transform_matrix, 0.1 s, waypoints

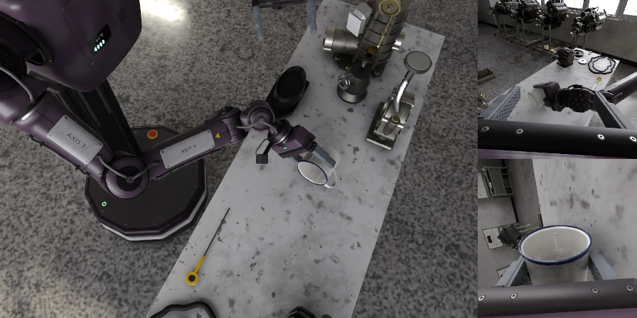R 651 59 866, 87 -3 -50, -50 4 -87, 80. L 461 210 1113, 54 -78 -33, -83 -56 -3, 110. Camera 641 -412 1747, -19 40 -90, 90 44 1
right matrix: -0.041 -0.499 0.866 0.651 -0.999 0.036 -0.026 0.059 -0.018 -0.866 -0.500 0.866; gripper: 0.080
left matrix: 0.158 -0.827 0.539 0.461 -0.287 -0.561 -0.777 0.210 0.945 -0.032 -0.326 1.113; gripper: 0.110

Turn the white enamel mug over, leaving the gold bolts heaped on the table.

right matrix: -0.188 -0.457 0.869 0.654 -0.942 0.335 -0.028 0.057 -0.278 -0.824 -0.494 0.862; gripper: 0.060
left matrix: 0.157 -0.827 0.539 0.462 -0.288 -0.561 -0.776 0.210 0.945 -0.034 -0.326 1.113
